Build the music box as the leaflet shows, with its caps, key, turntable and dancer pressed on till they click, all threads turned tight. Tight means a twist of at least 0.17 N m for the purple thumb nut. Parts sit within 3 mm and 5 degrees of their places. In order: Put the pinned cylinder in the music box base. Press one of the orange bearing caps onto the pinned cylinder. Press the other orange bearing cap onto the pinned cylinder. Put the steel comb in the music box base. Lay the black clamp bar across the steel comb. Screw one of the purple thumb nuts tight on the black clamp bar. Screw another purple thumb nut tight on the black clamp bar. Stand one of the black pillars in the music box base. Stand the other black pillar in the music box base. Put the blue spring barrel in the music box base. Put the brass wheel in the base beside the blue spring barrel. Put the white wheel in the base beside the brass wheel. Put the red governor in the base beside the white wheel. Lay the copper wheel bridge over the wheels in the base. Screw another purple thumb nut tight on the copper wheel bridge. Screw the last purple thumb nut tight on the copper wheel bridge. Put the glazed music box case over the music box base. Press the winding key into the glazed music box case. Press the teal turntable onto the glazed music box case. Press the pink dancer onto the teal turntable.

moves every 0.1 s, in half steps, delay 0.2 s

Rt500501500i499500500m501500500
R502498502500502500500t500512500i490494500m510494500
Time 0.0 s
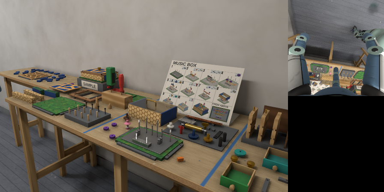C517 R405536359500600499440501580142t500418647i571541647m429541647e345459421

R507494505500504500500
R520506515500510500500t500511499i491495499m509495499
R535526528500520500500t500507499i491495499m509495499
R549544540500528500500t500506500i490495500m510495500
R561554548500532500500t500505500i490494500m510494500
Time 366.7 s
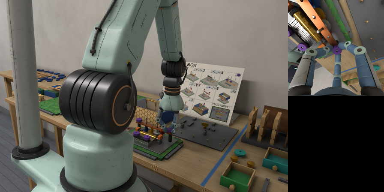C517 R528598452500600500599500485019t500483646i522503646m490509644e507463409

Rt501521488m520491487
Rt501518489i462493478m514505495
Rt501518489i462491478m513507497
Rt502518489m513508497
Rt502517489i463491477m513509497
Rt502517489i463490477m514510497
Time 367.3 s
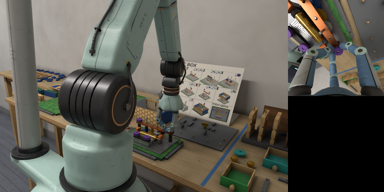C517 R528598452501600500599499485015t500486645i521507647m492493639e507463409

Rt502517490m514511497
Rt500513493i475488485m515499491
R512500497502502500500t500504498i491496496m505501498
Rt500498501i503502501m498501501
Rt500497500i505506501m496503501
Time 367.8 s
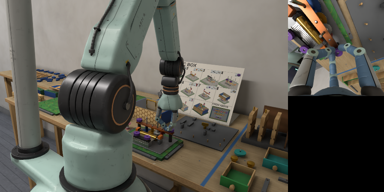C517 R528598453501600501599499484012t500488644i517503645m492491639e506463409

Rt500496500i506507501m495505502
Rt500493500i505507500m487511505
Rt500492501i501504501m486520509
R502504500t500493502m484523510
R500502500t500497501i498501500m487520506
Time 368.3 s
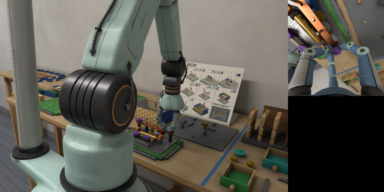C517 R529598453501600501599499483028t500478645i524511646m482497642e507463409

R500486500t500499501m499509502
R498472500m504501500
R494458499500498500500m507497499
R484452498500494500500m504497499
R460464497498478500500
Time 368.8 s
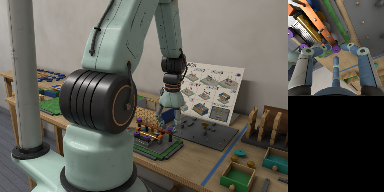C517 R528592453501600502599499484035t500475647i522512646m477514647e505460405

R436482498498462500500
R415494500500450500500
R405498498500446500500
R410502497498448502500
R422506496498452502500
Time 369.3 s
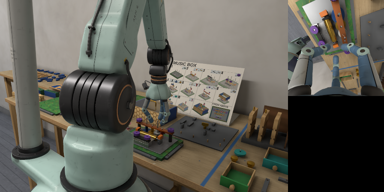C517 R513587452501600501599498514033t500475647i522512646m478512647e498456402

R444512497500464502500
R464518500500476502500
R476532499500486502500
R482542500
R488542499
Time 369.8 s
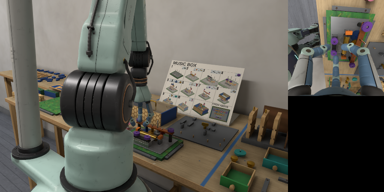C517 R497590452501600501588499547033t500475647i522512646m478512647e490455403

R494536499
R500528500
R500522500
R500512500
R500504500
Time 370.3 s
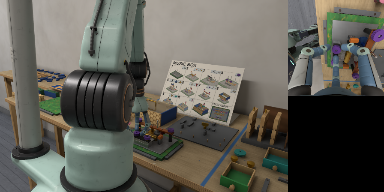C517 R495600452500600501588499547033t500475647i522512646m478512647e490460411

hold
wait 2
Rt500505500i496498500m504498500
R502500502500500498500
Rt500505500m504498500
R500500500500506500500t500505500i496498500m504498500
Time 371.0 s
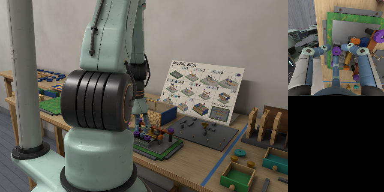C517 R495601452500600501588499547030t500478647i520511646m480511646e491461412

R500500500500532500500t500505500i496498500m504498500
R500500500500558500500t500500499i496498500m504498500
R500500500500572500500t500502499i498500499m501499499
R500500500500570500500t500511495i488494494m511492494
R500500500500544500500t500520491i478489486m521485486
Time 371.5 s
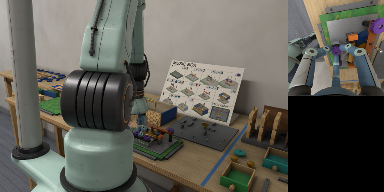C517 R495601452501600501598499520022t500481647i517509647m484510647e491461412

Rt500524487i471485480m527482480
Rm525482481
Ri471487480
R500498500502506500500i470488481
R500498500502534500500i470489481
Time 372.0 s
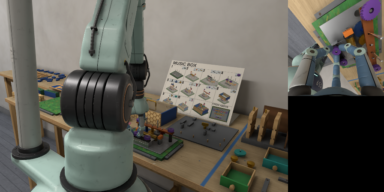C517 R495601452501600500600499494018t500483646i517506646m487510646e491461412

R502498500500558500500
R502498500500544500500m523480481
hold
Ri470492481m521476481
hold
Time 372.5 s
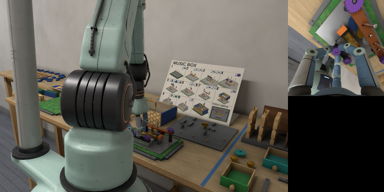C517 R495601452501600501594500465018t500483646i517505646m488512646e491461412

R500498500500504500500i469493481m520475481
R500498500500524500500
R500498500500542500500i469494481m520474481
R500498500500532498500
Rt501523487i468495481m519473481
R500498500500502500500
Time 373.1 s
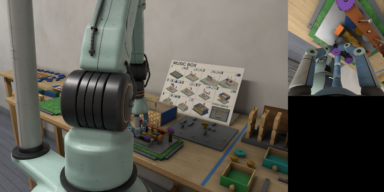C517 R495601452500600501587500451018t500483646i517505646m488512646e491461412

Rt501523487i468496481m518472480
hold
Rt501523487i468497481m518471480
hold
hold
